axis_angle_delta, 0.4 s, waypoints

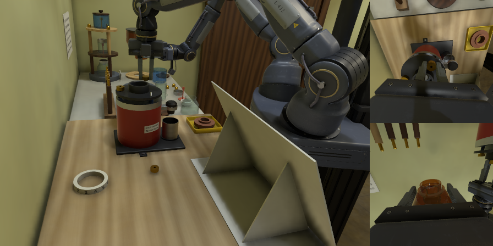R 620 -247 262, 82 57 0, -57 82 0, 79. L 563 -42 225, 0 0 -100, -99 -17 0, 23. Base. Camera 406 836 470, 1 -91 -42, -100 -5 7

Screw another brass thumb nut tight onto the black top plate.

right position: 0.0 0.0 0.0; gripper: 7.7
left position: 0.0 0.0 -1.1; gripper: 1.9
base: 0.0 0.0 0.0
